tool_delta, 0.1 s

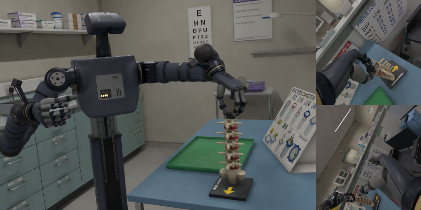R -275 139 959, 98 -17 1, 3 9 -100, 96, tips 15 -12 123, 21 106 124, 4 106 125, -13 107 122, -28 104 102. L 227 225 1061, 0 100 0, -73 0 68, 23, tips 14 -26 124, 24 -64 125, 6 -65 126, -10 -43 56, -22 -42 51. Camera 492, -1 17 99, 100 7 0

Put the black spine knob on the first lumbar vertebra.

R501499499500500500500 L501501497500500500485t501491498i499506498m500505497r500501500l500500500
